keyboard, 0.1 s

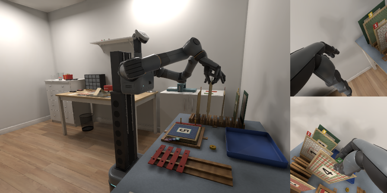R 359 87 815, 0 100 0, 90 0 -44, 0, tips 17 39 123, 24 55 125, 6 54 124, -13 41 59. L 504 116 1097, 0 100 0, -89 0 46, 96, tips 17 13 122, 29 -106 123, 6 -107 125, -18 -107 121. Base. Camera 348, -1 19 98, 100 3 0

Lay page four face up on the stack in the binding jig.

R> a11 s18 i1 e1
